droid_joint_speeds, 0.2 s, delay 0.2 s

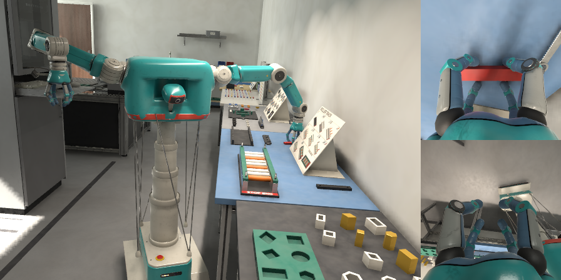R joints 66 117 -60 121 112 -86 -101, 303 -481 304, 1 -1 -100, -57 82 -1, 42, tips 0 -28 123, 28 0 123, 0 27 123, -28 0 123. L joints 23 100 -124 61 19 41 29, 0 799 13, 0 0 -100, -68 73 0, 57, tips 0 35 123, 35 0 123, 0 -35 123, -35 0 123. Torso joints 480. Base. Camera 1729 -327 559, -91 30 -27, 30 95 6

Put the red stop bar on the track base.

[0.00, 0.00, 0.00, 0.00, 0.00, 0.00, 0.00, 0.67, 0.000, 0.000, 0.000, 0.000, 0.000, 0.000, 0.000, 0.000, 0.000, 0.000, 0.000, 0.000, 0.00, 0.00, 0.00, 0.00, 0.00, 0.00, 0.00, 0.74, 0.000, -0.020, -0.005, -0.029, 0.000, -0.007, 0.000, 0.029, -0.010, 0.029, 0.000, -0.010, 0.000, 0.000, 0.000, 0.00]
